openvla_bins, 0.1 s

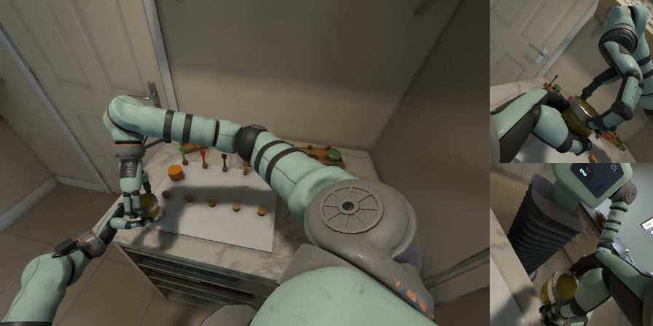R -245 95 480, -4 73 68, 6 68 -73, 52, tips 12 7 105, 17 72 105, 3 71 105. L -247 120 504, 95 -16 27, 31 65 -69, 47, tips 13 -9 105, 18 -68 106, 3 -68 105. Base. Head -48 41. Camera 587, 4 -73 -68

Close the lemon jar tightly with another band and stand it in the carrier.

128 128 128 128 128 128 116 128 128 128 128 128 128 128 128 128 128 128 128 128 128 128 103 130 116 127 128 135 127 128 131 127 128 128 128 128 128
